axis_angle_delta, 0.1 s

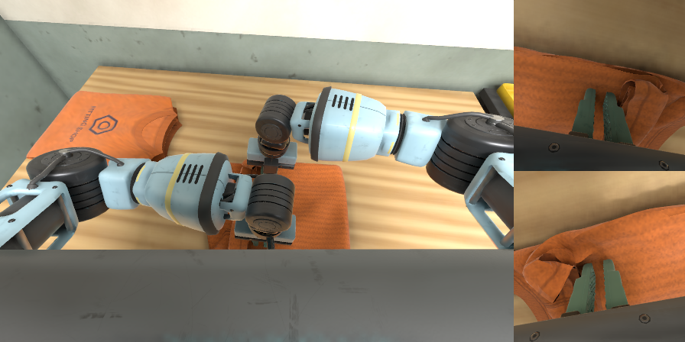R 481 -31 27, 1 4 -100, -10 -99 -4, 12. L 305 -10 28, 1 5 -100, 11 99 6, 12. Base. Head 0 57. Camera 145 0 570, 54 0 -84, 0 -100 0

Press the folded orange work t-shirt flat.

right position: 0.1 0.0 -0.2
left position: 0.0 0.0 -0.2
base: 0.0 0.0 0.0
